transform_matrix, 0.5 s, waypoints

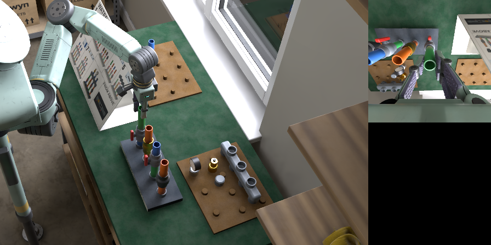R 565 -39 971, 0 0 -100, 2 100 0, 24. Base. Camera 121 -1113 2431, 30 53 -79, 91 -40 8
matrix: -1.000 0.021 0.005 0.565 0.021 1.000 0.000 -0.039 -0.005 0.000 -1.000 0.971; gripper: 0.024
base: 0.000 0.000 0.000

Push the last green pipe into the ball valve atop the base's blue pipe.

matrix: -1.000 0.021 0.006 0.565 0.021 1.000 -0.001 -0.039 -0.006 -0.001 -1.000 0.947; gripper: 0.000
